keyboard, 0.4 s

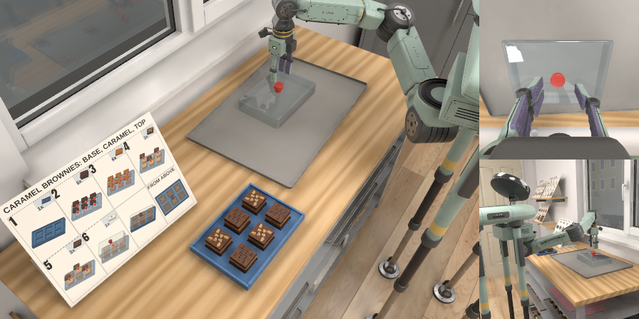R 133 859 1180, 0 100 0, -60 0 -80, 57. Base. Camera 989, 0 74 67, 100 0 0

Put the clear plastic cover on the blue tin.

> d1 f14 w1
